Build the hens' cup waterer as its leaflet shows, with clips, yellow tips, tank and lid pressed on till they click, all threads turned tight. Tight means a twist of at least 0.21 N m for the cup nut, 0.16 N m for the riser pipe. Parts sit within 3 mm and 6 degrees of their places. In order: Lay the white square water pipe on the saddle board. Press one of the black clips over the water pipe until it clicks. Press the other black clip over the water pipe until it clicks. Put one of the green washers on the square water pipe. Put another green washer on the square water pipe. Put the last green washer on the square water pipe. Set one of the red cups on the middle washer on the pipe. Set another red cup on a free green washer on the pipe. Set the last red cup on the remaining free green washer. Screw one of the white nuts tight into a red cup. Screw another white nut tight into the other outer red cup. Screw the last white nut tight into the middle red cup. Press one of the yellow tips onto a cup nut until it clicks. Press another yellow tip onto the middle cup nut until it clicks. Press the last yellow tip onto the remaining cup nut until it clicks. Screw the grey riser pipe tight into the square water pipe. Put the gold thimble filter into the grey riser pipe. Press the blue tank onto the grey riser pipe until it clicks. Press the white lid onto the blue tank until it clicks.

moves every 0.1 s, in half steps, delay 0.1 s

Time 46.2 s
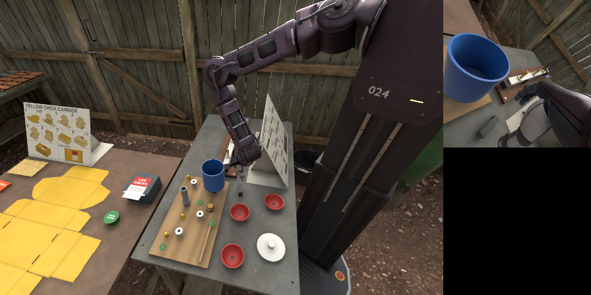C540 R518657394505600496480504598063t512501604i520577605m505577605r492534556l482533550e501555402

R508582499507528508500
R503558500503516502500
R501538498500508500500
R501518498
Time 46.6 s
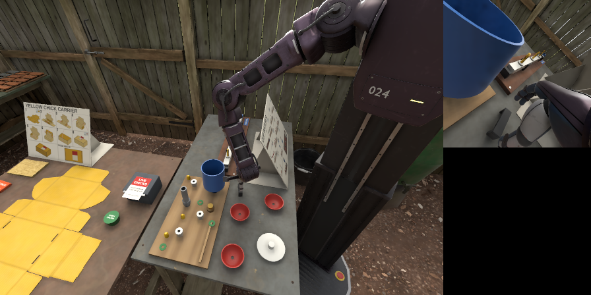C540 R519672394500600500497500600063t512501604i520577605m505577605r492534556l482533550e508568394

R503506500
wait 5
R500498500
hold
hold
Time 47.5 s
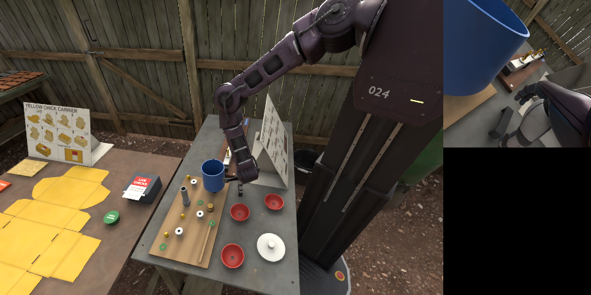C540 R519674394500600500498500600063t512501604i520577605m505577605r492534556l482533550e509570393

hold
R503512500
R503526500
R501534498
R501532498
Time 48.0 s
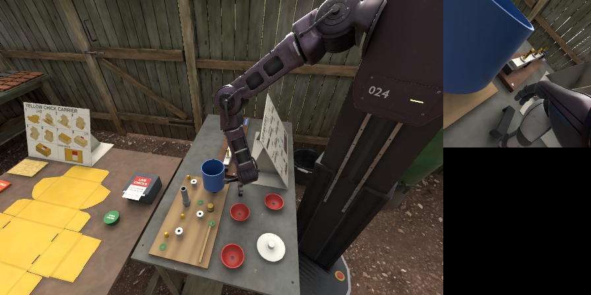C540 R519676394500600500498500600063t512501604i520577605m505577605r492534556l482533550e510572392

R501524498
R501516498
hold
hold
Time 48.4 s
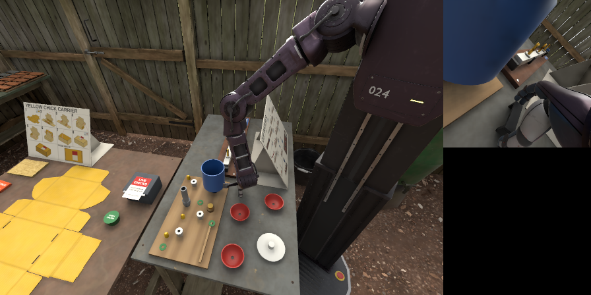C540 R519682394500600500498500600063t512501604i520577605m505577605r492534556l482533550e513576390

hold
Rt500512500i500487500m500488500
hold
Rt500511500i500489500m500489500
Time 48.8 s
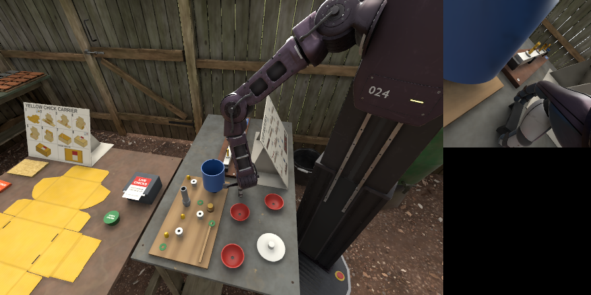C540 R519682394500600500498500600052t512506605i520571605m505571605r492534556l482533550e514576389

Rt501504500i499500500m500500499
Rt501514499i499497500m500497499r500500498l500500498
Rt502522497i499492499m500493498
Rt501522497i499489499m500490499r500500497l500500498
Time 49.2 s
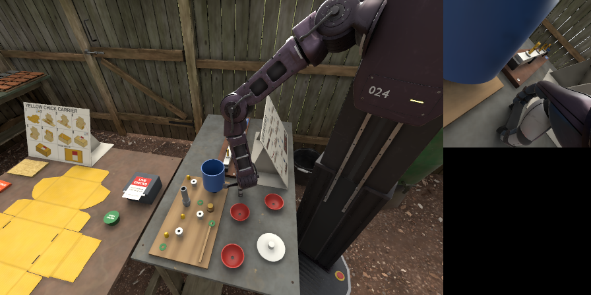C540 R519682394500600500498500600048t512509605i520569606m505570605r492534555l482533549e514576390

Rt501523496i499486498m500487498l500500498
Rr500500498
Rr500500498l500500498
Rr500500498
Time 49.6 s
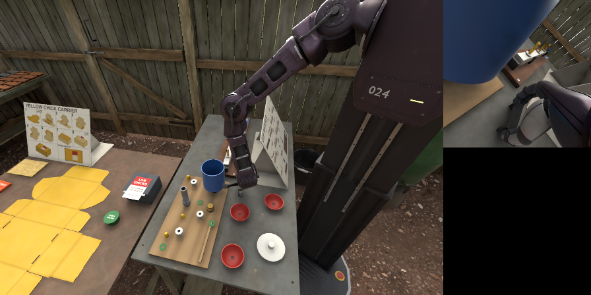C540 R519682394500600500498500600046t512509605i520568605m506569605r492534552l482533546e514576390

hold
Rr500500498l500501498
R501488498500502500500
R501466498500508500500
R500442500500518500500r499501498l500501499e463454525
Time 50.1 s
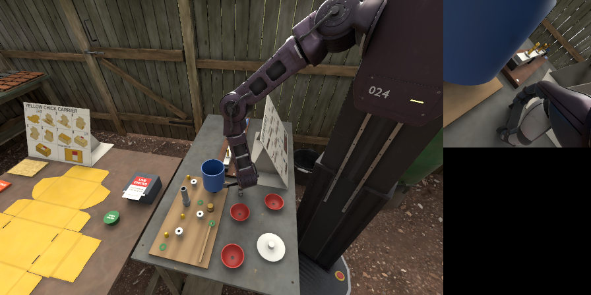C540 R519680394500600500499500600046t512509605i520568605m506568605r492534549l482534544e513575390

R499424504500532500500e456438537
R498414509500544497500
R497412510498550496500
R495412516498554493500
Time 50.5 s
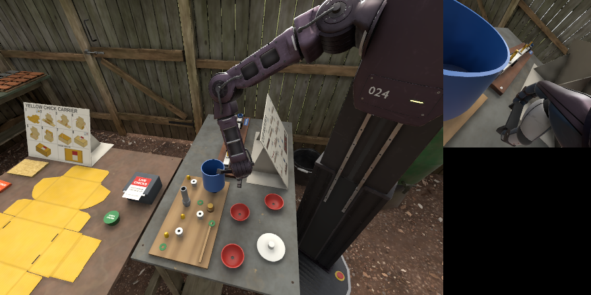C540 R518665395501600499523501597046t512509605i520568605m506568605r491535548l482535543e505564397

R491416521497554490500
R488420529496552489500
R484424541497552488500
R476430557497552488500
